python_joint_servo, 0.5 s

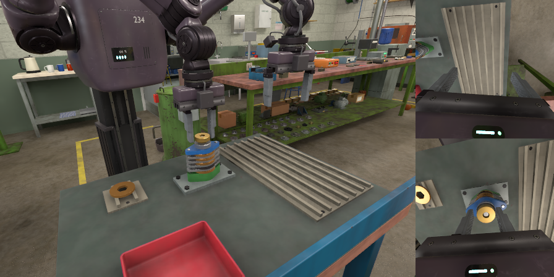R joints 132 1 -135 103 -39 32 -152, 449 -5 1008, 0 0 -100, 30 95 0, 45. L joints 126 32 -131 89 -71 31 119, 544 224 1068, 0 0 -100, 37 93 0, 110. Torso joints 768. Base. Camera 844 -336 1219, -68 61 -40, 68 73 -4
right.servo_j([2.301, 0.009, -2.350, 1.792, -0.689, 0.565, -2.659])
right.gripper.move(0.045)
left.servo_j([2.205, 0.553, -2.282, 1.550, -1.236, 0.534, 2.083])
left.gripper.move(0.110)
torso.move(0.768)
base.move(0.000, 0.000, 0.000)

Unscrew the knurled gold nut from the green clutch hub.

right.servo_j([2.268, 0.041, -2.304, 1.791, -0.760, 0.537, -2.407])
left.servo_j([2.205, 0.552, -2.282, 1.549, -1.236, 0.534, 2.083])
